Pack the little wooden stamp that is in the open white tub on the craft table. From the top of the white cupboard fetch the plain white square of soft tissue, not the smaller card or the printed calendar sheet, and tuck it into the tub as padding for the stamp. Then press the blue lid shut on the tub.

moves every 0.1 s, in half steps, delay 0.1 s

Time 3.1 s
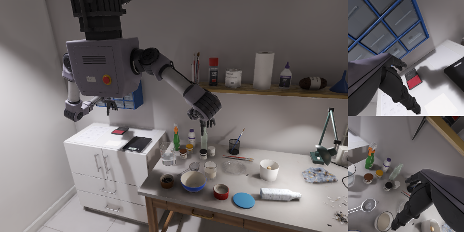C523 R540653556500600500533500594096t515488623i526605624m505606625r484606622l460602603e529576456 L366656664500600500467500406096t515512623i526395624m505394625r484394622l460398603e339617563

hold
R495494505500502500500 L497496494
R486486514500504500500 L490490484
R470474528500508500500 L476480470
R456462540500512500500 L465470459
R444452551500514500500 L457464446
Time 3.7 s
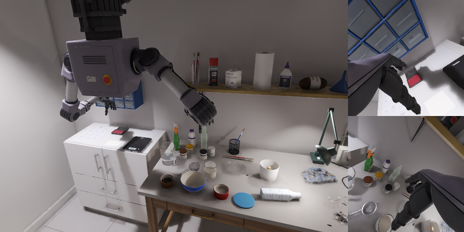C523 R536649560500600500537500593096t515488623i526605624m505606625r484606622l460602603e525582456 L363653660500600500467500406096t515512623i526395624m505394625r484394622l460398603e334616560

R440444556500514500500 L452458437
R437442560500516500500 L450458437
R437440562500516500500 L455460443
R437442560500516500500 L464468455
R444446555498514500500 L476476466
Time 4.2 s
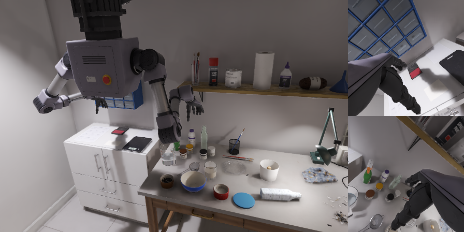C523 R520635575499600501550499587096t515488623i526605624m505606625r484606622l460602603e488617479 L351643645499600500467500406096t515512623i526395624m505394625r484394622l460398603e305597551

R453456544498512500500 L489488478
R465466534498510500500 L495494491
R481482518
hold
hold
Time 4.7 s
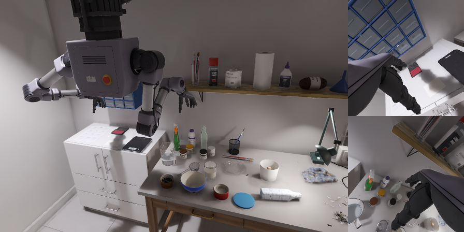C523 R511626583499600500557500582096t515488623i526605624m505606625r484606622l460602603e457622511 L349641641500600500467500406096t515512623i526395624m505394625r484394622l460398603e292579553

hold
R500500500
L500502500
R500508500e498506502 L500508500e500510500
R500520500e498518502 L500518500e500518500
R500532500e498532502 L500532500e500530502
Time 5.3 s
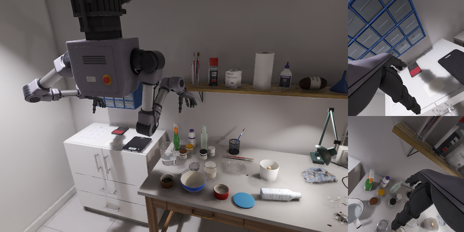C523 R511626583500600500557500582096t515488623i526605624m505606625r484606622l460602603e456622512 L349641641500600500467500406096t515512623i526395624m505394625r484394622l460398603e292580552

R500542500e498540500 L500544500e503546496
R500554500e499546494 L502554500e511566491
R500556498e497546492 L502556500e514568490
R502550498e499546496 L500550500e506554497
R500544500e500544500 L500544500e500544500
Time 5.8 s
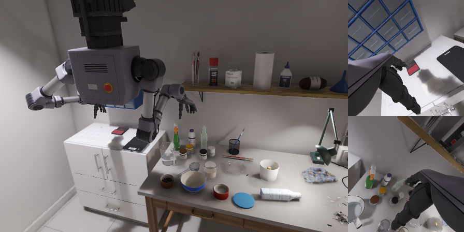C523 R511638583500600500557500582096t515488623i526605624m505606625r484606622l460602603e456632510 L349653641500600500467500406096t515512623i526395624m505394625r484394622l460398603e294593551

R500544502e500544502 L500542500e498542502
R500542500e498544502 L500542500e500542500
R500544500e498544500 L500544500e500544500
R500544500e498544500 L500544500e500544500
R500544500e500544502 L500542500e498542502
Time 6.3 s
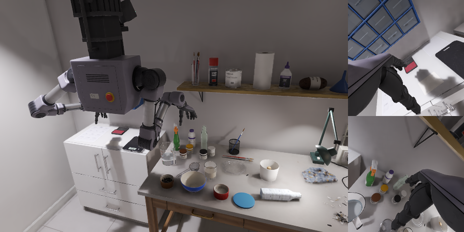C523 R511649583500600500557500582096t515488623i526605624m505606625r484606622l460602603e456644510 L349664641500600500467500406096t515512623i526395624m505394625r484394622l460398603e294605551

R500544500e500544500 L500544500e500544500
R500542500e500542500 L500544500e500544500
R500542500e500544502 L500542500e500542502
R500542500e500544502 L500542500e497540504
R500540500e499544504 L500540500e495536503
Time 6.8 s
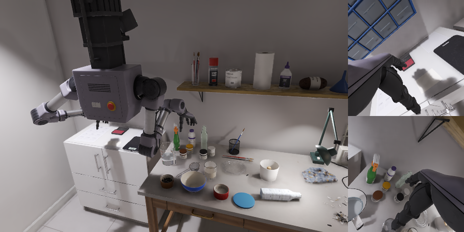C523 R511661583500600500557500582096t515488623i526605624m505606625r484606622l460602603e456655510 L349676641500600500467500406096t515512623i526395624m505394625r484394622l460398603e294616551

R500534500e501544510 L500534500e486522510
R500520500e501530510 L500520500e486508510
hold
hold
hold
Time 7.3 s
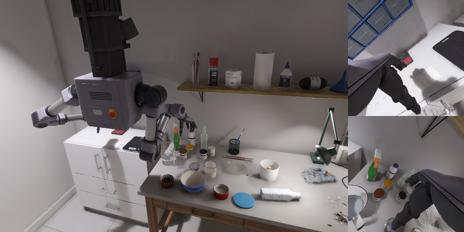C523 R511667583500600500556500583096t515488623i526605624m505606625r484606622l460602603e456664512 L349682641500600500467500406096t515512623i526395624m505394625r484394622l460398603e292621553

hold
hold
B500501502
B499504509
R500500500 B498509522
B497515536
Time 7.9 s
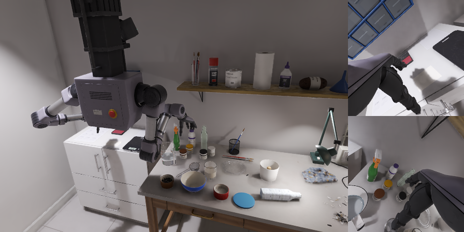C523 R510667584500600500556500583096t515488623i526605624m505606625r484606622l460602603e456663512 L348682640500600500468500405096t515512623i526395624m505394625r484394622l460398603e291621552

B495521550
B493526561
B492529571
B492531577
B491533580
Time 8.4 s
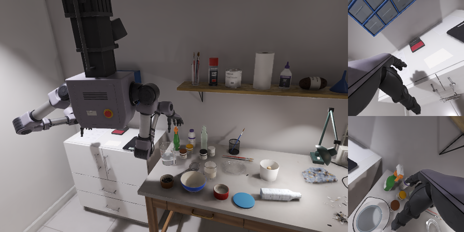C523 R486667601500600500540500592096t515488623i526605624m505606625r484606622l460602603e445663520 L315682627500600500485500401096t515512623i526395624m505394625r484394622l460398603e276621529

B491532578
B491531577
B492529571
B493526563
B495522554
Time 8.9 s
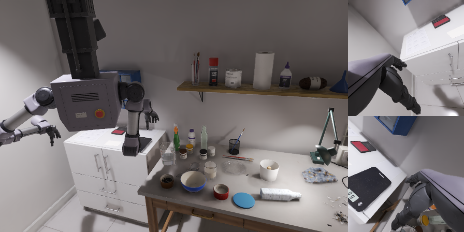C523 R443667617500600500513500599096t515488623i526605624m505606625r484606622l460602603e426663528 L272682595500600500513500401096t515512623i526395624m505394625r484394622l460398603e261621491

B496517542
B497512528
B499506514
hold
hold
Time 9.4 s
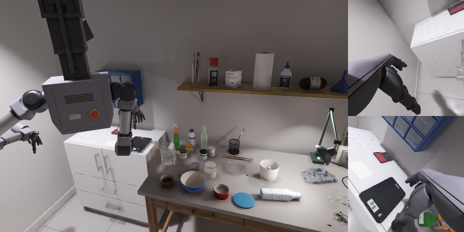C523 R421668620500600500500500600096t515488623i526605624m505606625r484606622l460602603e416663530 L254682575500600500526500403096t515512623i526395624m505394625r484394622l460398603e258621471

hold
hold
hold
hold
hold
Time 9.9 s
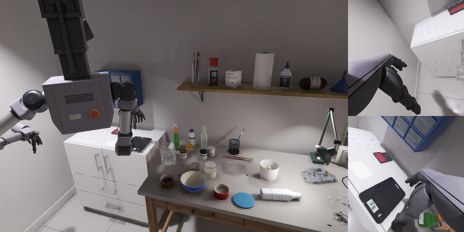C523 R422667620500600500500500600096t515488623i526605624m505606625r484606622l460602603e417663530 L255682576500600500526500403096t515512623i526395624m505394625r484394622l460398603e258621471

hold
hold
Rr501484501l501495502
Rr504456492l506472506
Rr505438465l512443490
Rr503453448l511443461
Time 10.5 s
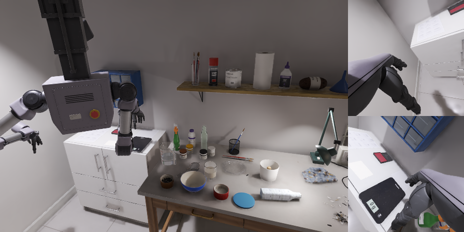C523 R421667620500600500500500600096t515488623i526605624m505606625r487574619l464583609e417663530 L255682576500600500526500403096t515512623i526395624m505394625r484394622l460398603e258621471

Rr501479458l506468454
Rr500498478l501493470
Rr500500492l499501489
Rr500500496l500500495
R503506510500502500500
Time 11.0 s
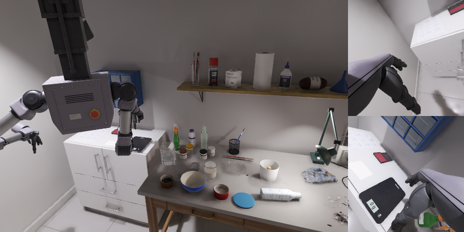C523 R421667620500600500500500600096t515488623i526605624m505606625r489540567l473538562e417663530 L255682576500600500526500403096t515512623i526395624m505394625r484394622l460398603e258621471

R505516523500504500500
R510530542500506500500
R516544559500510500500
R520554571500512500500
R521560582502514500500
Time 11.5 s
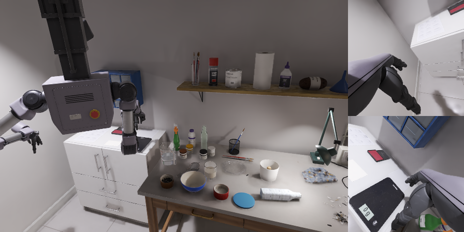C523 R424674629500600499506501600096t515488623i526605624m505606625r489540566l473538559e424665534 L255682576500600500526500403096t515512623i526395624m505394625r484394622l460398603e258621471

R521562584502516500500
R519562583502516498500
R519560583500514498500
R521560584500514500500
R521560584502514500500
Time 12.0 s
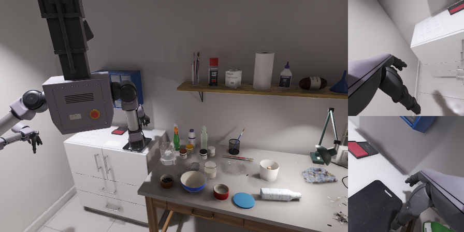C523 R429690651500600499518501598096t515488623i526605624m505606625r489540566l473538559e433664548 L255682576500600500526500403096t515512623i526395624m505394625r484394622l460398603e258621471

R521562584502514500500
R520558586502512498500
R522554588502508498500
R521548584
R521546580502502500500
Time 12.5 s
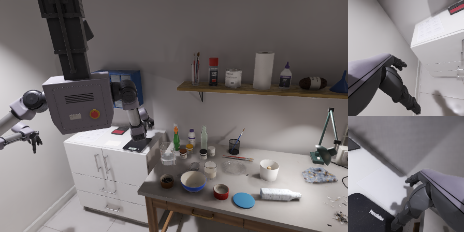C523 R435705672500600499528501596096t515488623i526605624m505606625r489540566l473538559e434659566 L255682576500600500526500403096t515512623i526395624m505394625r484394622l460398603e258621471

R516534563
R510524546
R505512523
R501504508
hold
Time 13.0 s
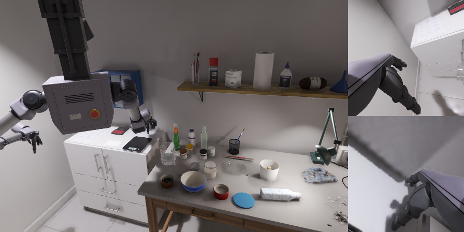C523 R438712685500600500528500596096t515488623i526605624m505606625r489540566l473538559e433652581 L255682576500600500526500403096t515512623i526395624m505394625r484394622l460398603e258621471

hold
R485504506
R472508514
R459512521
R457516522
R463522517
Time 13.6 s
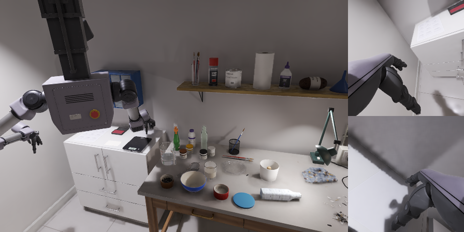C523 R433713687500600500528500596096t515488623i526605624m505606625r489540566l473538559e429650584 L255682576500600500526500403096t515512623i526395624m505394625r484394622l460398603e258621471

R474524511
R487526506
R495524503
R500516500
hold
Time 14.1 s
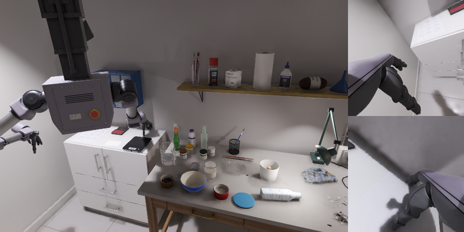C523 R427719690500600500528500596096t515488623i526605624m505606625r489540566l473538559e424645589 L255682576500600500526500403096t515512623i526395624m505394625r484394622l460398603e258621471

hold
hold
Rt500502501i500499501m500497501
Rt500505501i500495501m500494500
Rt500504501
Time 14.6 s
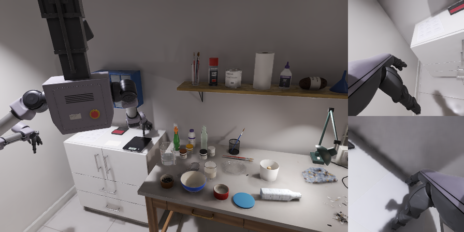C523 R427719690500600501528499596096t515489623i526604625m505607625r489540566l473538559e424646589 L255682576500600500526500403096t515512623i526395624m505394625r484394622l460398603e258621471

R501506496t500505501i500497500m500494501
Rt500507501m500493501
Ri500500499
Rt500505500i500501499
Rt500504500i500502499m500495500
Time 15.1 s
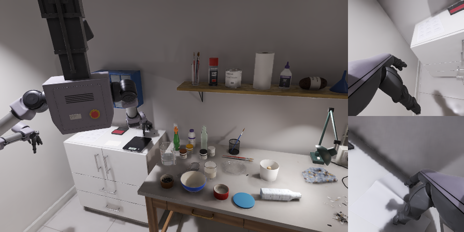C523 R427719691500600501528499596086t515497625i525597627m505599625r489540566l473538559e424645589 L255682576500600500526500403096t515512623i526395624m505394625r484394622l460398603e258621471

Rt500504500i500503499m500495500
Rt500505500i501507498m500495500
Rt500505500m500495500
Rt500505500m500495500
Rt500505500m500494500
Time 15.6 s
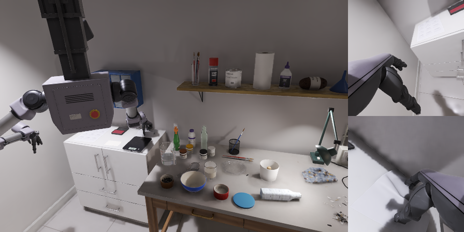C523 R427719691500600501528499596081t515501624i525601626m505593625r489540566l473538559e424645589 L255682576500600500526500403096t515512623i526395624m505394625r484394622l460398603e258621471

Rt500506500m500495500
Rt500506500m500495500
Rt500506500m500495500
Rt500506500m500495500
Rt500506500m500495501
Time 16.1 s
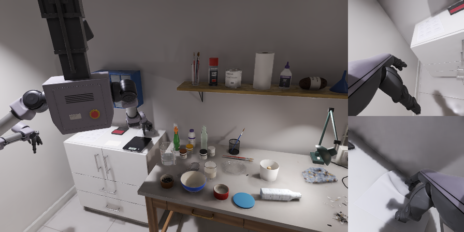C523 R427719691500600500528500596073t515506624i526602626m505587624r489540566l473538559e424645590 L255682576500600500526500403096t515512623i526395624m505394625r484394622l460398603e258621471

Rt500506500m500495501
Rm500495501
Rt500505500m500495500
Rm500495500
Rm500495500
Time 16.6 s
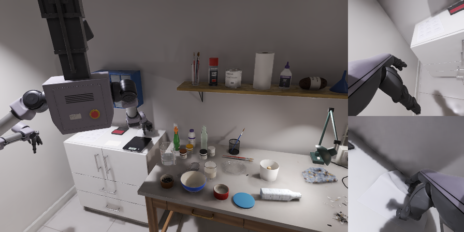C523 R427719691500600501528499596065t514511624i526602626m505580625r489540566l473538559e424645590 L255682576500600500526500403096t515512623i526395624m505394625r484394622l460398603e258621471

Rt501504500m500496500
Rm500496500
Rt501504500m500496500
Rm500496501
Rm500496501
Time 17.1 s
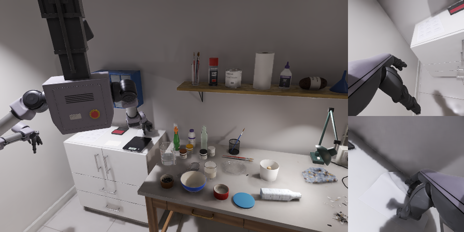C523 R427719690500600500528500596060t515513624i526602626m505574625r489540566l473538559e424645590 L255682576500600500526500403096t515512623i526395624m505394625r484394622l460398603e258621471

Rt500504500m500496500
Rt500504500m500496500
Rm500496500
Rm500496500
Rm500496500
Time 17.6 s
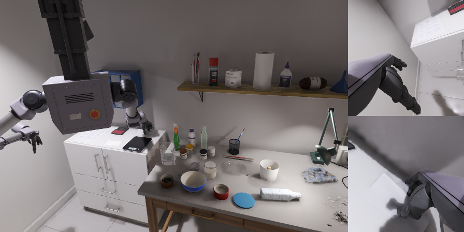C523 R427719691500600500528500596054t515516624i526602626m505567625r489540566l473538559e424645590 L255682576500600500526500403096t515512623i526395624m505394625r484394622l460398603e258621471

Rm500496500
Rm500496500
Rt500503500m500496500
Rm500496500
Rt500504500m500496500
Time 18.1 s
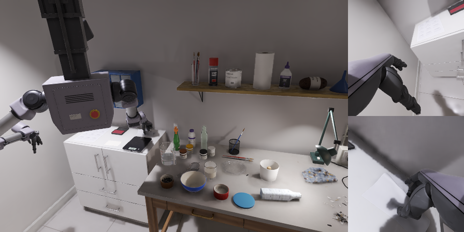C523 R427719690500600500528500596051t515516624i526602626m505561625r489540566l473538559e424645590 L255682576500600500526500403096t515512623i526395624m505394625r484394622l460398603e258621471

Rt500499500m500496500
Rm500496500
Rm500496500
Rm500496501
Rm500496501
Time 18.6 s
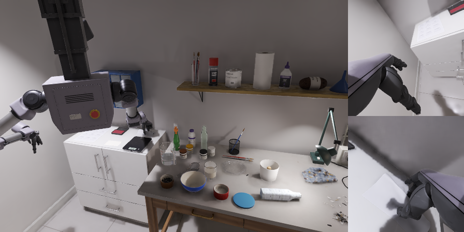C523 R427719691500600500528500596048t515515624i526602626m505555625r489540566l473538559e424645590 L255682576500600500526500403096t515512623i526395624m505394625r484394622l460398603e258621471

Rm500496500
Rm500496500
Rm500496500
Rt500501500m500501500
Rt501515498i500494501m500496497r500501498l500500499
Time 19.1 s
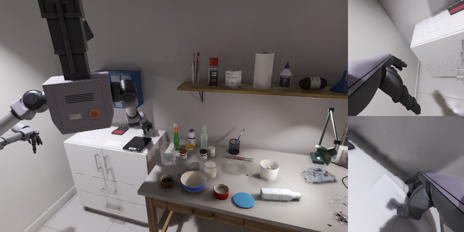C523 R427719691500600500528500596045t515515624i526602626m505548625r489540566l473538559e424645590 L255682576500600500526500403096t515512623i526395624m505394625r484394622l460398603e258621471

Rt502529494i499486503m500490494r500500497l500500497
Rt503536489i499482503m500486491r500500497
Rt503527490i499483501m500487493r500500497l500500497
Rt501519492i499488499r500500497l500500498
Rt500512496i500492498m500489495r500500497l500500498
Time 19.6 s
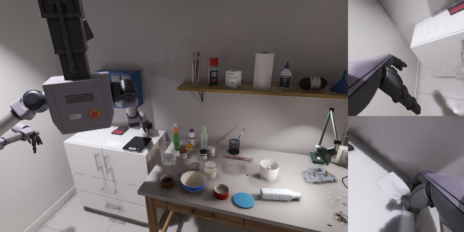C523 R427718691500600502528499596000t519547616i524583629m505539619r489540562l473538556e424645590 L255682576500600500526500403096t515512623i526395624m505394625r484394622l460398603e258621471

Ri500493497r500500497l500500498
Rt499507498i500492498r500501497l500501498
Rt499515494i499486496r500501497l500501498
Rl500501498
Rr500501498
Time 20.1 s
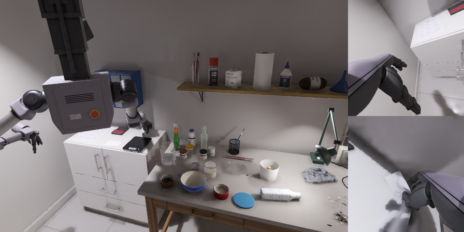C523 R427719691500600501528499596000t520556615i523571625m505535619r488541557l473538553e424645589 L255682576500600500526500403096t515512623i526395624m505394625r484394622l460398603e258621471

Rm500496497l500501499
Rr500502499l500501499
hold
Rl500501499
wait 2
R501488492
R502468486
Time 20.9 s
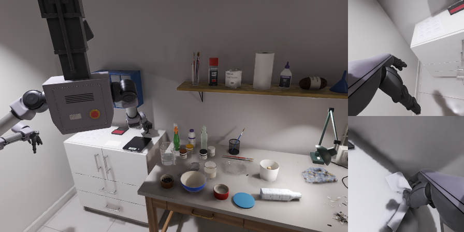C523 R427719690500600501528499596000t521558614i523570624m505535618r488543556l472540551e424645590 L255682576500600500526500403096t515512623i526395624m505394625r484394622l460398603e258621471

R506442471
R512426455500504500500
R522426432500510500500
R532436416498516500500
R538448404498518500500
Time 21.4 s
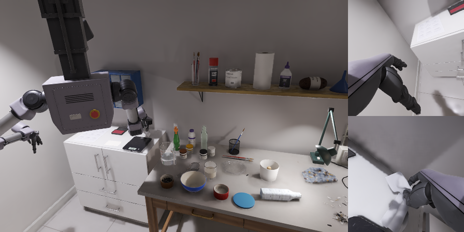C523 R430703679500600501533499594000t521558614i523570624m505535618r488543556l472540551e428655576 L255682576500600500526500403096t515512623i526395624m505394625r484394622l460398603e258621471

R540454401498518500500
R540458401498518500500
R542456399498520500500
R542456399498520500500
R542456399498520500500
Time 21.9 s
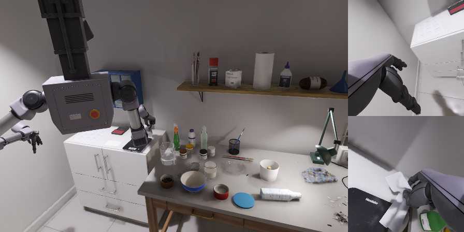C523 R440691654500600501548499588000t521558614i523570624m505535618r488543556l472540551e437663555 L255682576500600500526500403096t515512623i526395624m505394625r484394622l460398603e258621471

R540456399498518500500
R542456399498518500500
R542456401498520500500
R542458403498520500500
R540458405498518500500
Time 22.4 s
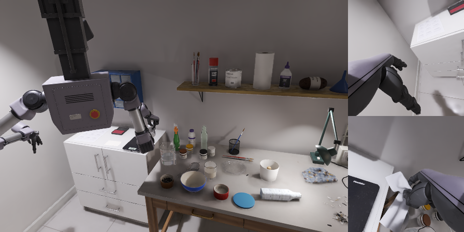C523 R451680628500600501562500579000t521559614i523570624m505535618r488543556l472540551e449663536 L255682576500600500526500403096t515512623i526395624m505394625r484394622l460398603e258621471

R537462410498516500500
R528470429498514500500
R519480452500510500500
R509490477
R505496493
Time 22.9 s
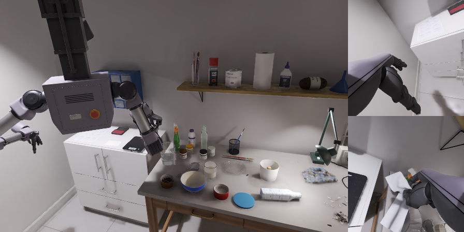C523 R458672610500600501570500571000t521559614i523570624m505535618r488543556l472540551e463658522 L255682576500600500526500403096t515512623i526395624m505394625r484394622l460398603e258621471

R502500500498500500500
hold
R500500500
B498495496
B495487489
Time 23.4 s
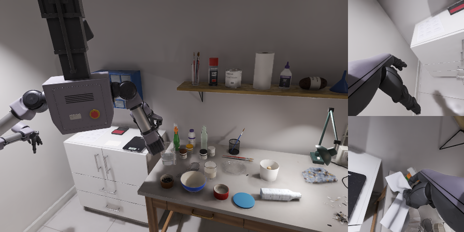C523 R458672610500600500570500571000t521559614i523570624m505535618r488543556l472540551e464657521 L255682576500600500526500403096t515512623i526395624m505394625r484394622l460398603e258621471

B490477480
B486469472
B482461464
B478454458
B475446452
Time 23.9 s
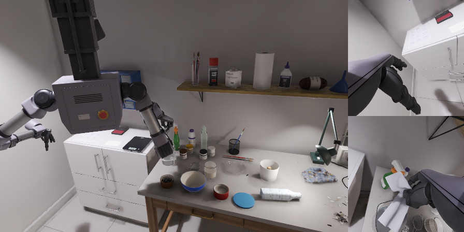C523 R482672600500600500577500564000t521559614i523570624m505535618r488543556l472540551e478657513 L276682584500600500517500401096t515512623i526395624m505394625r484394622l460398603e268621478

B472441447
B470438444
B469436441
B469435440
B469435441
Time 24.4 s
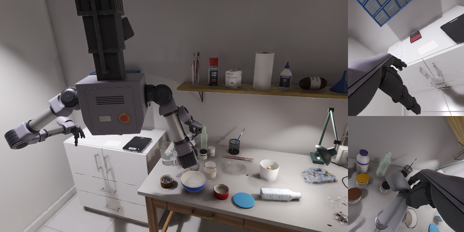C523 R531672570500600500588500548000t520559614i523570624m505535618r488543556l472540551e509657486 L327682595500600500497500400096t515512623i526395624m505394625r484394622l460398603e297621492

B468436442
B470439445
B472442447
B476449453
B479454458
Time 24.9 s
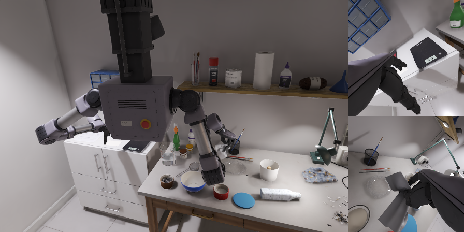C523 R574672531500600500595500530000t520559614i523570624m505535618r488543556l472540551e536657453 L378683596500600500478500403096t515512623i526395624m505394625r484394622l460398603e329621501

B483462465
B486470473
B490479481
B495488490
hold
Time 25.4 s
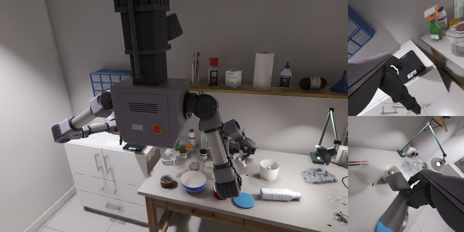C523 R592672507500600500598500520000t520559614i523570624m505535618r488543556l472540551e548657431 L404683592500600500468500405096t515512623i526395624m505394625r484394622l460398603e348621503

hold
hold
hold
hold
hold
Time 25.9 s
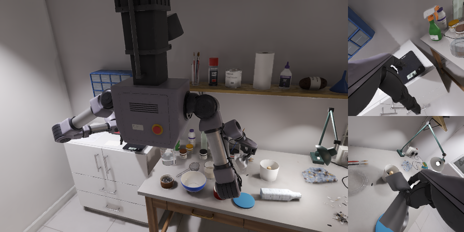C523 R593672507500600500598500520000t520559614i523570624m505535618r488543556l472540551e548657430 L405682592500600500468500405096t515512623i526395624m505394625r484394622l460398603e349621503

hold
hold
hold
R513506508500506500500
R528512518500512500500
R550520533500520500500
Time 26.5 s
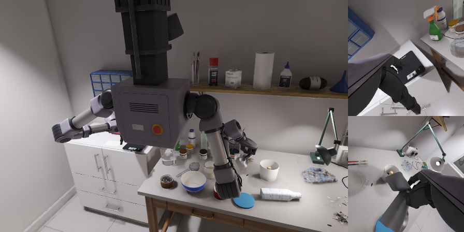C523 R593672508500600500598500518000t520559614i523570624m505535618r488543556l472540551e549657431 L405682592500600500468500405096t515512623i526395624m505394625r484394622l460398603e349621503

R565528543500526500500
R578534551500530500500
R585538556500534500500
R585538556500536498500
R587538557500536498500
